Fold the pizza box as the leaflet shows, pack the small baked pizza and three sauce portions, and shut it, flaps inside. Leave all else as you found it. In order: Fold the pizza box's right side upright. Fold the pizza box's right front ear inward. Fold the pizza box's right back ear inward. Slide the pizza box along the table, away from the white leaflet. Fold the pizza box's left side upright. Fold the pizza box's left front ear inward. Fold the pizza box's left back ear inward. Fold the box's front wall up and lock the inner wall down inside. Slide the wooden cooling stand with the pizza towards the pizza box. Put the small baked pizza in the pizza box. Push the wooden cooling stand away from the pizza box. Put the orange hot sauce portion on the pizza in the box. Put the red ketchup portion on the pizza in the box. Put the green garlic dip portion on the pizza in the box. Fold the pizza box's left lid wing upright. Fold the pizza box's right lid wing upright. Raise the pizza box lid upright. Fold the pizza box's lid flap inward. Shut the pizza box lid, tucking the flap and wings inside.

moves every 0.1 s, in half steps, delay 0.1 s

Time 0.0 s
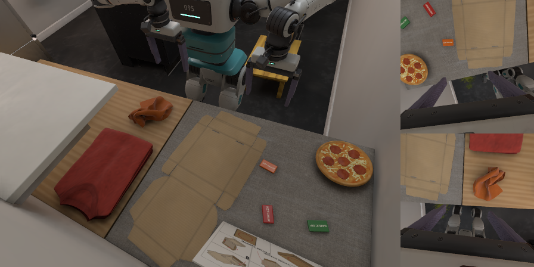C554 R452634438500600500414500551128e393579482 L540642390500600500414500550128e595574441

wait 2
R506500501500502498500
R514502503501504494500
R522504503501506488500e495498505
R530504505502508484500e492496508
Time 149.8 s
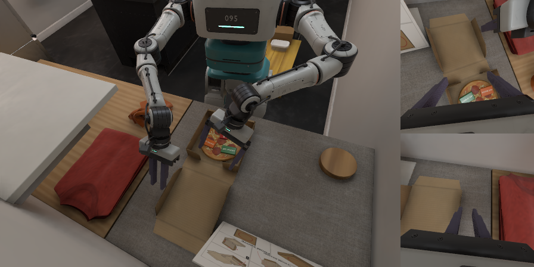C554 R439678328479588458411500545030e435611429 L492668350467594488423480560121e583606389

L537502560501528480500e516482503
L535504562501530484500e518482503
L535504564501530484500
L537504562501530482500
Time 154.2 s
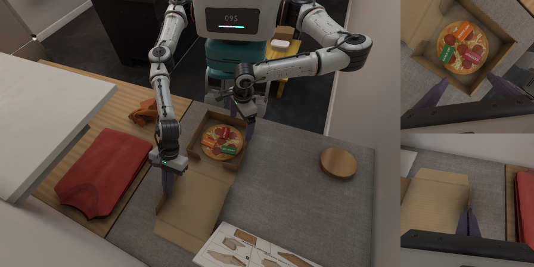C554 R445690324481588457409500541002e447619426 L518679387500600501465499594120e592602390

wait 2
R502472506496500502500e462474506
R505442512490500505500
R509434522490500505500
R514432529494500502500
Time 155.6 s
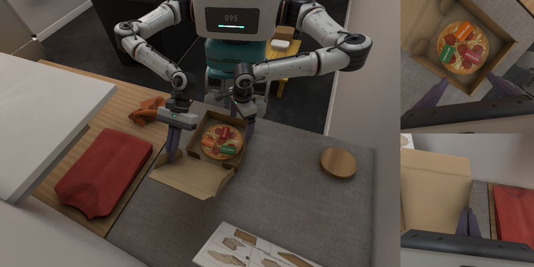C554 R453658344471572437409500542003e420599438 L517679387500600501465499594120e592602390

R531484560496500502500
R533490560496500502500
R533498560498498502500e496492504
R531504560498498502500e500490502
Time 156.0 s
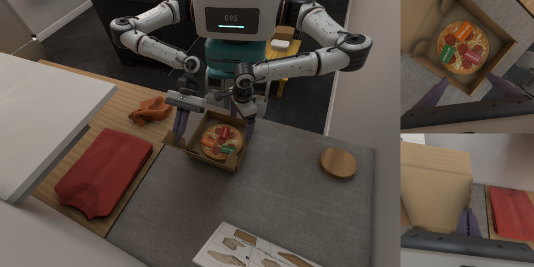C554 R458653356468564430409500542003e417597441 L517679387500600501465499594120e592602390

R529510557498498502500
R524514547500498500500
R513516521502500500500
R502514496504500500500
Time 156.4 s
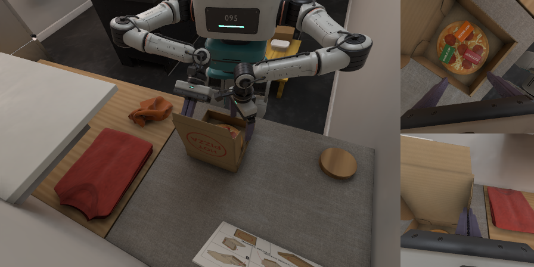C554 R463653366466557425409500542003e417596441 L517679387500600501465499594120e592602390

R495514482504498500500
R495514480502498500500
R497512488
hold
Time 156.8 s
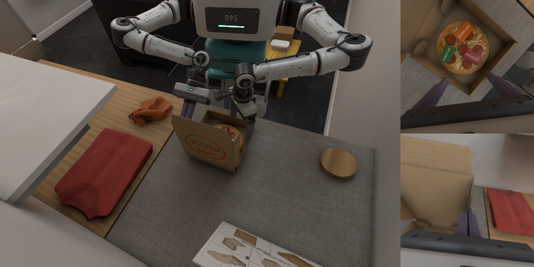C554 R462653363466557425409500542002e417597440 L517679387500600501465499594120e592602390

hold
L500476498498500498460
L498440496496502500460
L491416490494508502460
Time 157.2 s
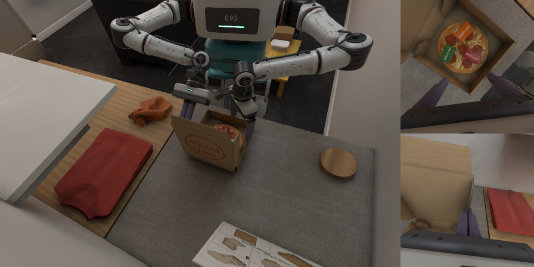C554 R462653363466557425409500542002e417597440 L517675387500600501466499594121e592602390

L491414484490516505500
L489424479488526509500
L487436477486530509500e510470507
L485440475486530509500e510472507
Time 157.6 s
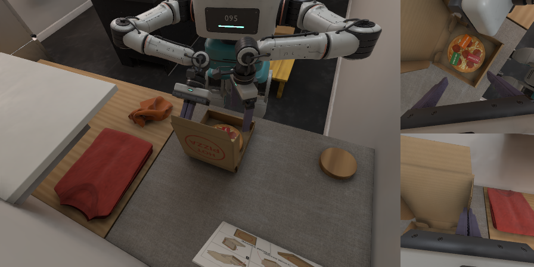C554 R462653363466557425409500542002e417597440 L515657383494600493481506598119e594594391

L485442475485530511462e512480507
L485442475485530511500e514484507
L485442475485530511500e512484507
L485440475485530511500e512484507
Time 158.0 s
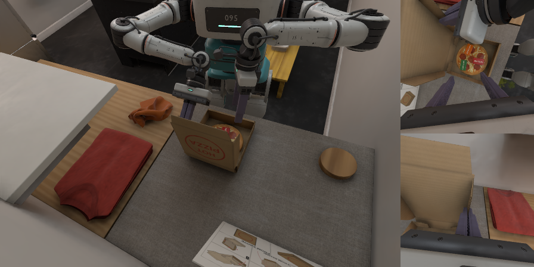C554 R462653363466557425409500542002e417597440 L512644378484597484503517599081e596589393

L485442477486530509500e512486507
L485442477486530509500
L483440475485530511500
L480438467485530511500
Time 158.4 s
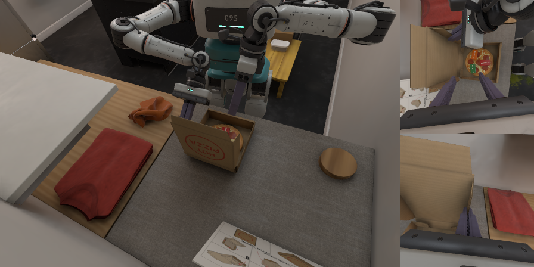C554 R462653363466557425409500542002e417597440 L508630373473594479524528593070e599586394

L476438457486528509500
L467446442490520507500
L462456426494510504500
L462474420496504502500e446488493
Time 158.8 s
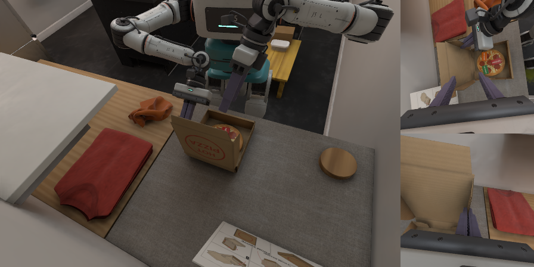C554 R462653363466557425409500542002e417597440 L502617361463590477538538584070e596584394

L464488422e444490495
L466496426e442496495
L470502433
L482504459
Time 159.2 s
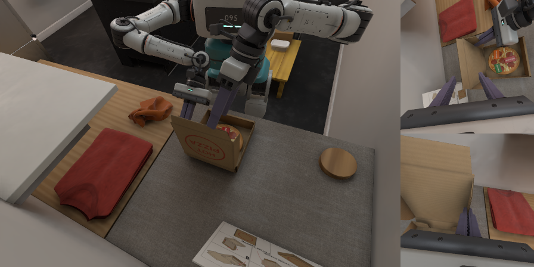C554 R462653363466557425409500542002e417597440 L494614345462590477539538583070e583582393

hold
hold
hold
hold
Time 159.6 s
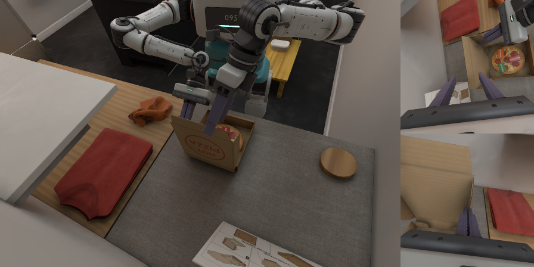C554 R462653363466557425409500542002e417597440 L493614342462589476539539583070e578582393

hold
L500516498502500500500
L500532498504500498500
L500538498504500498500
L498534500504500498500
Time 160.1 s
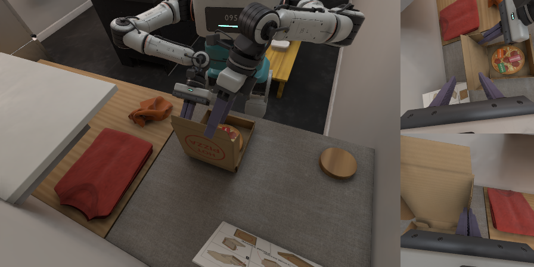C554 R462653363466557425409500542002e417597440 L493618341463590477539538584070e578584392

L500520498
hold
L500500500
hold
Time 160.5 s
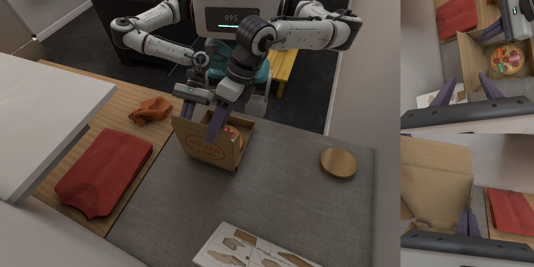C554 R462653363466557425409500542002e417597440 L492622341464591479540536585070e578586391

L500500500500500500460
L502500500502500500460
L502500502504500500460
L502500504
L502502504500500500460
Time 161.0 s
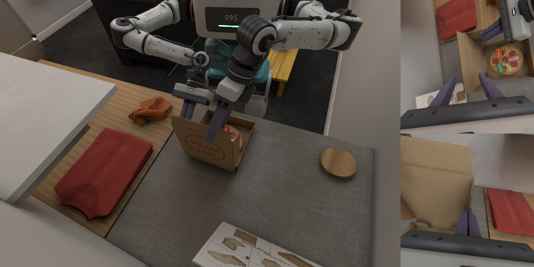C554 R462653363466557425409500542002e417597440 L493622342464591480540535585065e578586391

L502502504500500500466
L502502504498500500500
L502506506486500505500
L504506508475500511497e566508503
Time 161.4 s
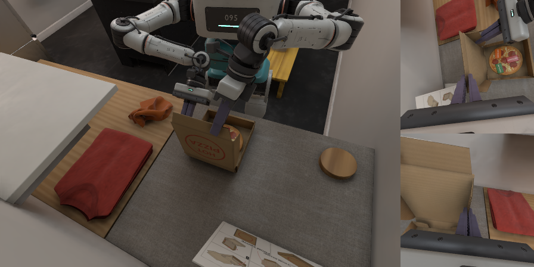C554 R462653363466556425409500542002e417597440 L493622343463591479539535585009e579586391

L504506508471500514500
L502504504469500516504
L500504502477500511500
L500502500490500505500
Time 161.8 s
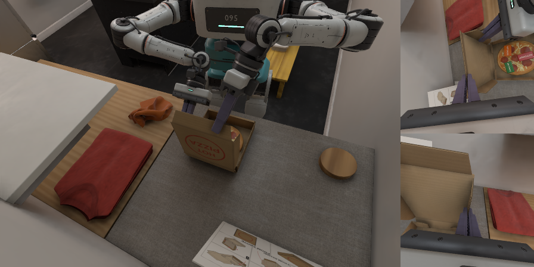C554 R462653363466556425409500541002e417597440 L494622344455580460534557575005e593589392

hold
hold
hold
R500498500500500500500 L500500500500500500500
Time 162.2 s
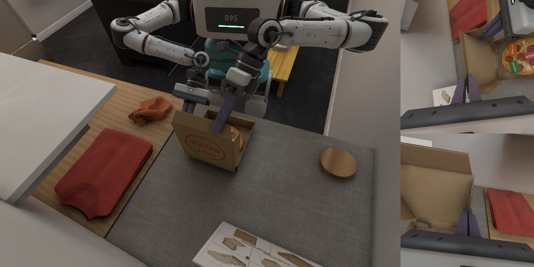C554 R462653363466556425409500541002e417597440 L494622344453577456533561572009e595589392

hold
hold
hold
L500502500
L500502500496500502497
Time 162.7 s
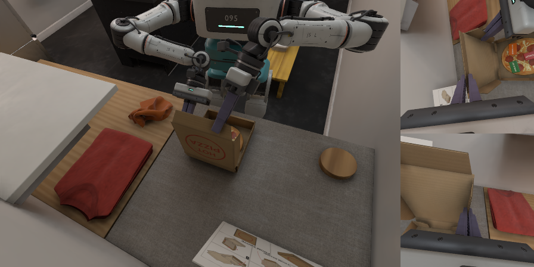C554 R462653363466556425409500541002e417597440 L494622344453577456533561572009e595589392

L502506502486500507500
L504508504478502509500
L504508504473502511500
L502504502469500516504
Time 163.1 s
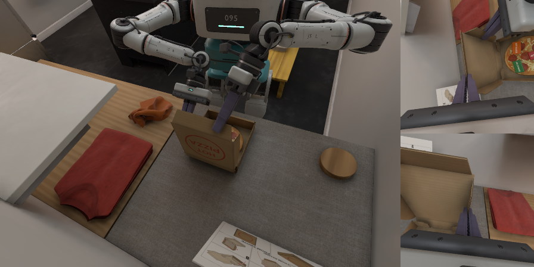C554 R462653363466557425409500541002e417597440 L494623344450570449531569566004e600591393

L502504502469500516500
L502502502469500514500
L502504504469500514500
L502506504469500516500
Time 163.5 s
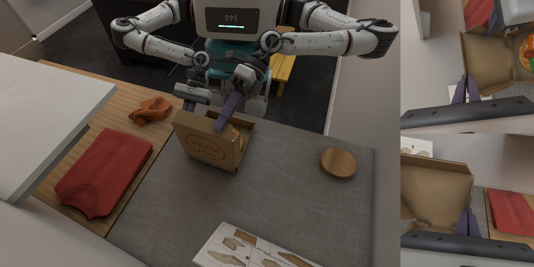C554 R462653363466556425409500541002e417597440 L494623345443550435522586546008e607598394

L502506502471500516500
L502506502471500514500
L502506500469500514500e508548506
L502506500469500516500
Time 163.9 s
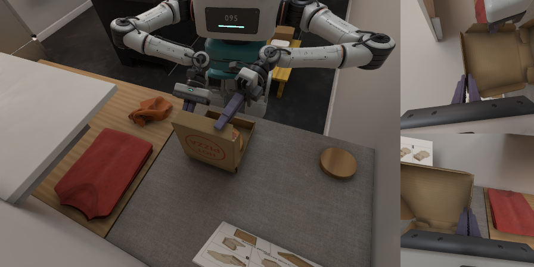C554 R462653363466556425409500541002e417597440 L495624346438526426511596524008e611609396

L502506500469500516500
L502504500469500514500
L502504498469498514500
L502504498469498516500
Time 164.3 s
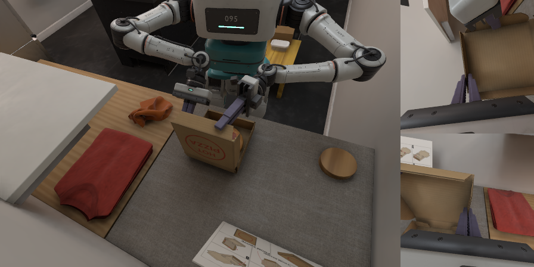C554 R462653363466556425409500541002e417597440 L495625346436499423500600500008e613621397

L502504498469498516500
L502504498473500511500
L502502500484500505500
hold
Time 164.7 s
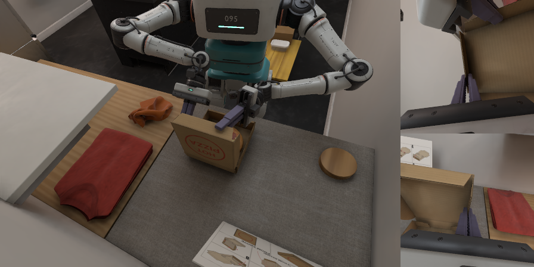C554 R462653363466557425409500541002e417597441 L495626346438475426489597477009e611633400

hold
hold
hold
L500496496514498493508e502476494
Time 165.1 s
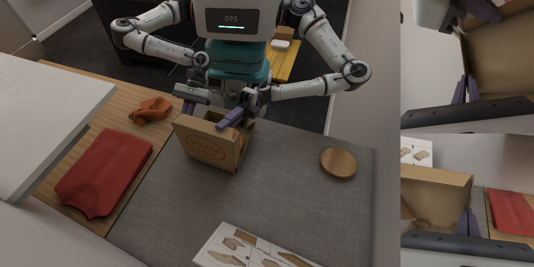C554 R462653363466556425409500541002e417597440 L495626347438474426488596475008e611634400

L500494494527498487500
L502494496531500486500
L502494498531500486500
L502494498531498484500e501436486
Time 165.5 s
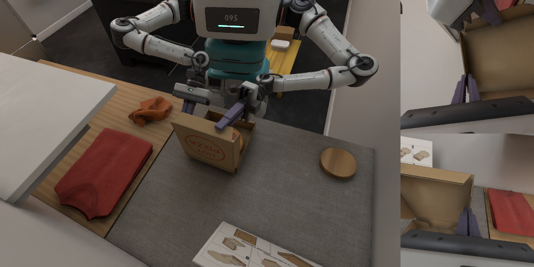C554 R462653363466556425409501541002e417597440 L495625346437491423496600492008e613626399

L500496500533500484500
L502498502533500484500
L502498504533500484500
L502496504533500484500
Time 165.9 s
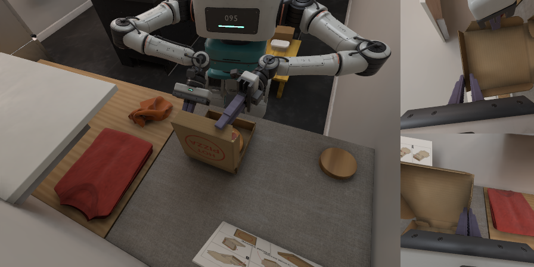C554 R462653363466556425409500541002e417597440 L496624346438518424508598517017e612612396

L504496504533500484500
L504494506533500484500
L507490512533500486500
L517474521531500488500
